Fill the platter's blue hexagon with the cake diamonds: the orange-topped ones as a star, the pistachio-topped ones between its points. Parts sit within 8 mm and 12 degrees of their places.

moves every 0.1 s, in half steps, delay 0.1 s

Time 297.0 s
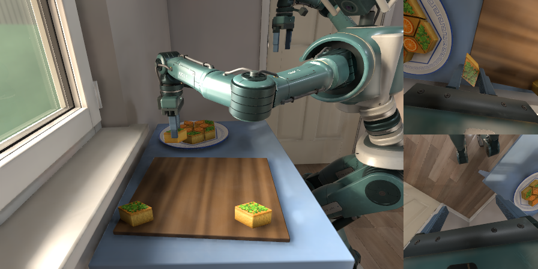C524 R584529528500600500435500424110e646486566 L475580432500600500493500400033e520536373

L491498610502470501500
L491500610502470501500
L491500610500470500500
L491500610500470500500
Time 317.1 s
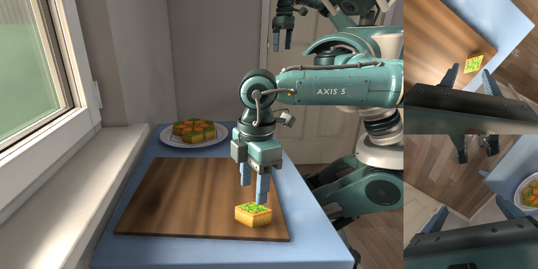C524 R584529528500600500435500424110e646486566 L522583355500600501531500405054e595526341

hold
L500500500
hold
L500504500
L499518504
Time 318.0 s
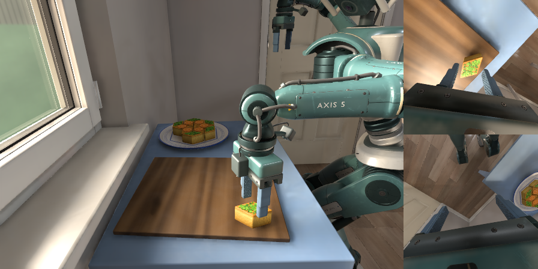C524 R583529528500600500435500424110e646486566 L522591354500600500531500405054e595528340

L500522500500500500500
L500510500500500500497
L500504500
L500500500500500500497
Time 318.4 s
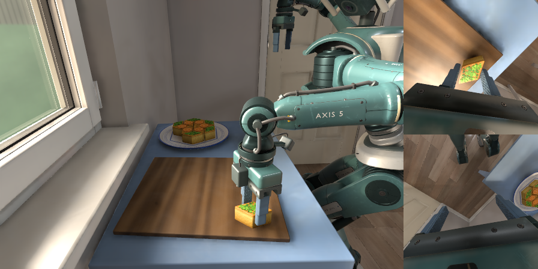C524 R583529528500600500435500424110e646486566 L522595354500600500531500405048e595529340

hold
L500500500500500500497
hold
L500500500500500500497
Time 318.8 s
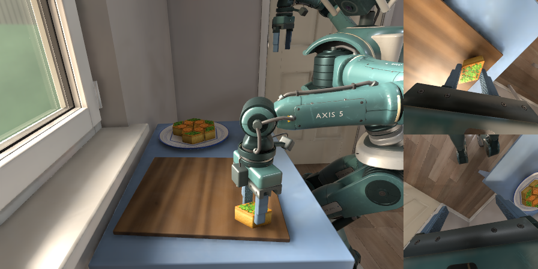C524 R584529528500600500435500424110e646486566 L522595354500600500531500405042e595529340

hold
L500500500500500500497
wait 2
L500496500
L500474500500500500497e502502501
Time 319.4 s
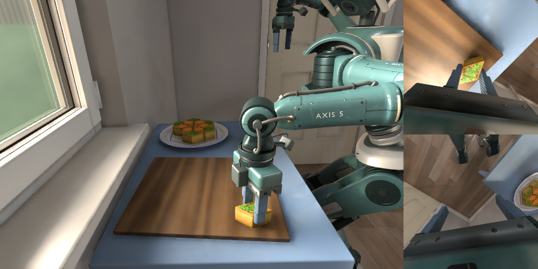C524 R584529528500600500435500424110e646486566 L522595354500600500531500405038e595529340

L499452502
L498440508500502500500
L494442515501504498500
L484456535501508498497
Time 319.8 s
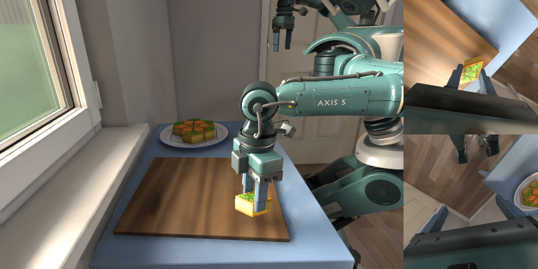C524 R584529528500600500435500424110e646486566 L522587355500600500530500405037e595527341

L475474555500512500500
L465488575500516500500e440500497
L459496590500518500500e423508498
L455500595500520500497
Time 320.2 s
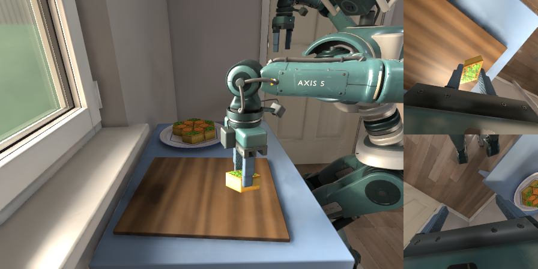C524 R584529528500600500435500424110e646486566 L516580366500600500522500402035e587525340

L455500595500520500500
L456502593500520500500
L455500595502522501500
L457500596502522501500e406516529
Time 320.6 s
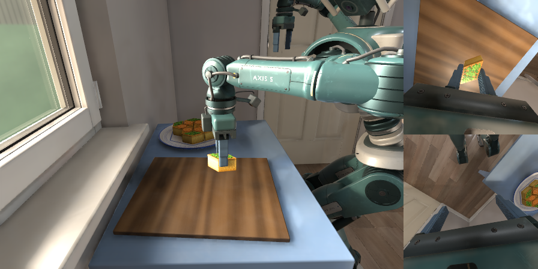C524 R584529528500600500435500424110e646486566 L506580387500600499507499400034e566526342

L458500594500520500500e403522538
L456500593500520500497
L455498595502520501500
L455498595502520501500
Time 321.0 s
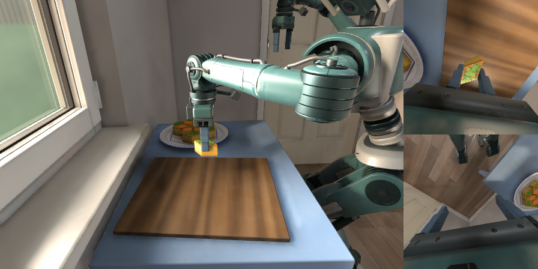C524 R583529528500600500435500424110e646486566 L497580408501600500491500400034e545529350

L456500593499520502500
L456500593499520502500
L458500594500520500500
L458500594500520500500
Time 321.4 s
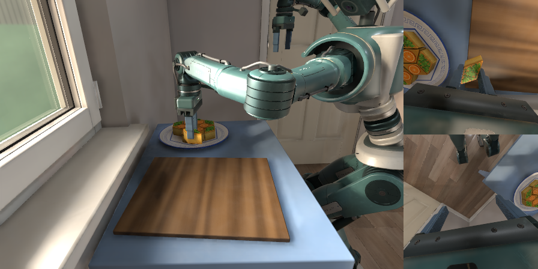C524 R584529528500600500435500424110e646486566 L487580429500600500475500403033e526532366

L455500595502522501500
L456500593502522501500
L458502592499520502500
L461510584499518502500e468502587
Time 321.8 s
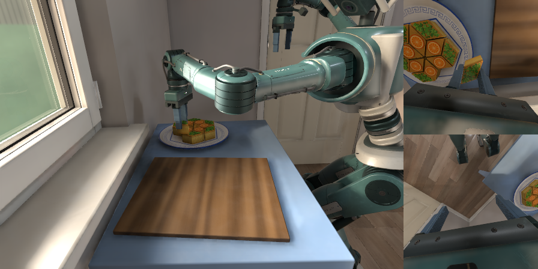C524 R583529528500600500435500424110e646486566 L477580449501600500460500408033e514535385

L467520571502516501500e479502571
L475524551502512501500e487502552
L484524533e495508532
L491512516501502502500
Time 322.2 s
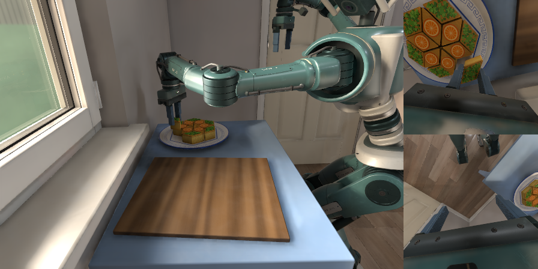C524 R583529528500600500435500424110e646486566 L470584465501600500449500414033e508536402

hold
hold
hold
L498520501
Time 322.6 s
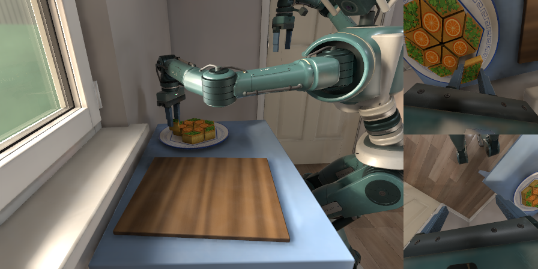C524 R584529528500600500435500424110e646486566 L469585467500600500449500414033e508537404

L496542501
L496548501
L498540499
L500528500
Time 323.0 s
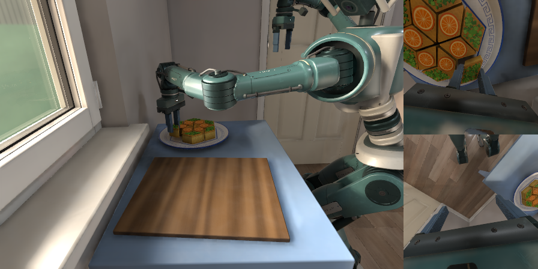C524 R583529528500600500435500424110e646486566 L468593467500600500449500414033e508540404

L500518500
L500510500
hold
hold
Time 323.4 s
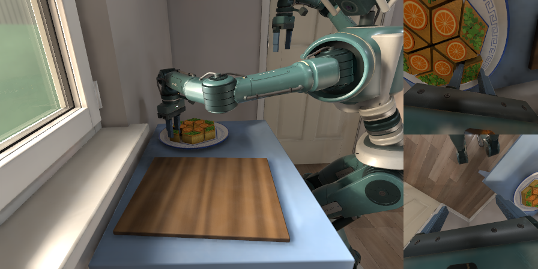C524 R584529528500600500435500424110e646486566 L468597467500600500449500414033e508542404

L501504498500502500513
hold
hold
hold
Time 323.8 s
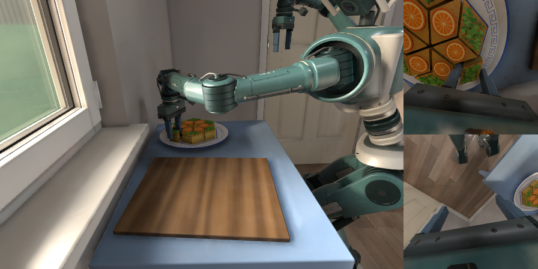C524 R583529528500600500435500424110e646486566 L468597467500600500448500415046e508542404

L500494500
L500468500
L500446500
L496452493498500499500
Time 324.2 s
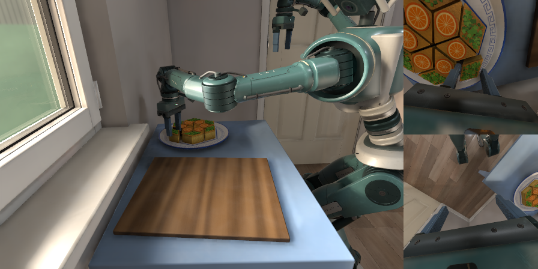C524 R583529528500600500435500424110e646486566 L468593467500600500448500415046e508541404

L489472480498500499497
L474490459
L466500446500500500497
L473510457e504494478
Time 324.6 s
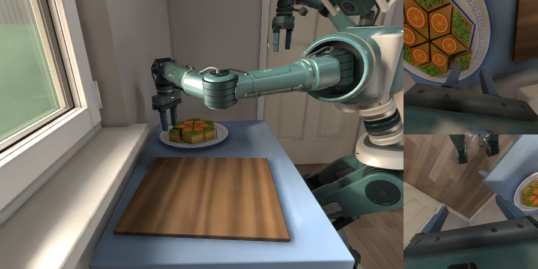C524 R584529528500600500435500424110e646486566 L464587461500600500448500415040e508538402

L486514477500500500497
L494510492
L499504498500500500497
hold
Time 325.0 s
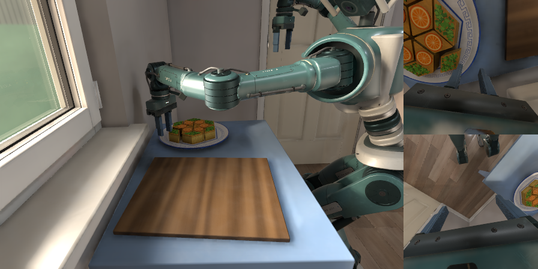C524 R584529528500600500435500424110e647486566 L461590456500600500448500415034e509538399

hold
L501518502500498500500
L501534504
L501536504
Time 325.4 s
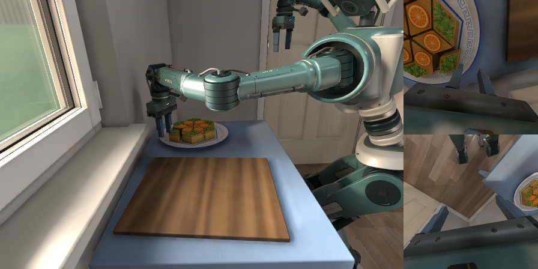C524 R584529528500600500435500424110e646486566 L462592456500600500449500414034e509538399

L501524504
L506514508
L510504515
L510500515
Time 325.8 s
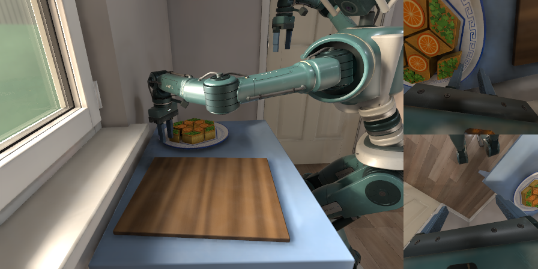C524 R584529528500600500435500424110e646486566 L462597458500600499449500414034e509541399

L509498513
hold
L501500502
hold
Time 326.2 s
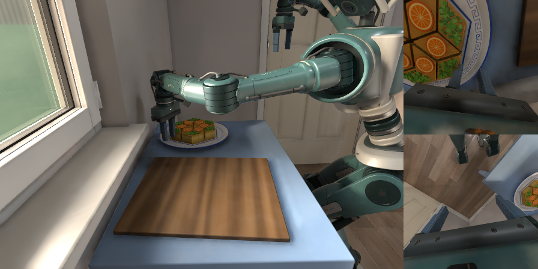C524 R584529528500600500435500424110e646486566 L464597460500600500449500414034e509541400

hold
L499478498502500501500
L499454496
L504432501
L512422508
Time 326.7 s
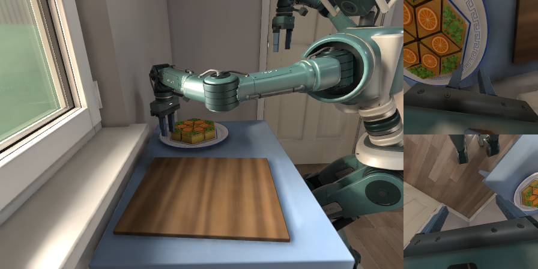C524 R584529528500600500435500424110e646486566 L464590460500600501449500414034e509539400

L525418522
L539422532500500500540e497470512
L549426539500500500540e497472518
L552432542500500500540e495476526
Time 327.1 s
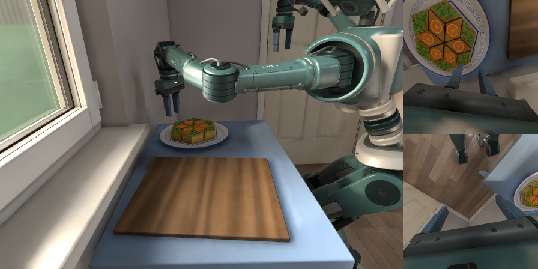C524 R583529528500600500435500424110e646486566 L470572465499600501449500414041e508534401

L552440542500500500540e497476526
L550446542500500500540e496470528
Re500500500 L544452536499500498540e499466525
L537460530501500498538e501464519
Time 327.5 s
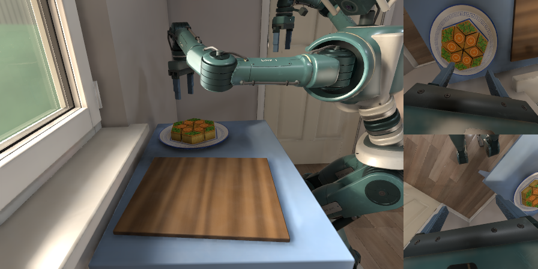C524 R583529528500600500435500424110e646486566 L481559475499600501449500414077e507528407

L527472520e502472513
L516480515500500500500e502480509
L508492507e500490506
hold
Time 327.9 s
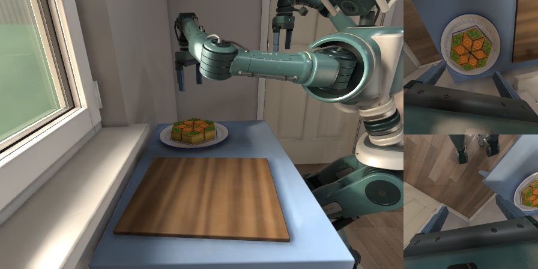C524 R584529528500600500435500424110e646486566 L487553479500600500449500414110e508521410

L500500500
hold
hold
hold
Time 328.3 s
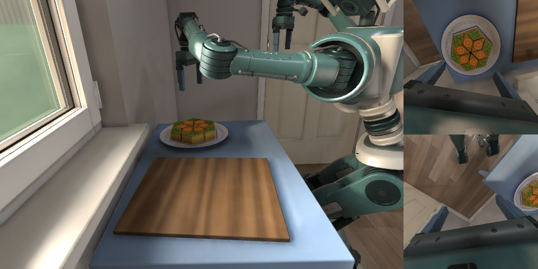C524 R584529528500600500435500424110e646486566 L487553479500600500449500414110e508521410

hold
hold
hold
hold
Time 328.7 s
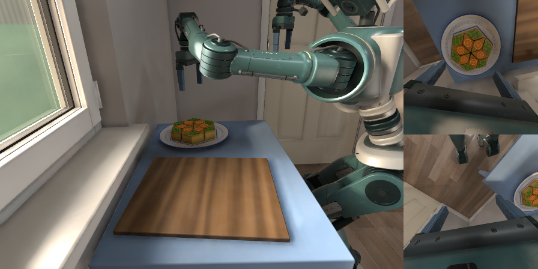C524 R584529528500600500435500424110e646486566 L487553479500600500449500414110e508521410

hold
hold
hold
hold
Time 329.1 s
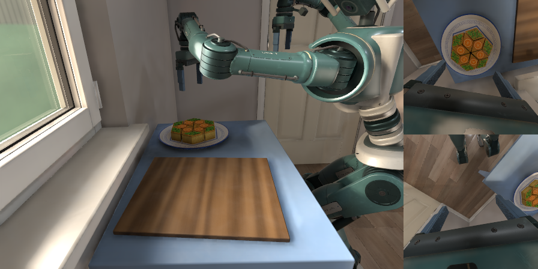C524 R584529528500600500435500424110e646486566 L487553479500600500449500414110e508521410

done
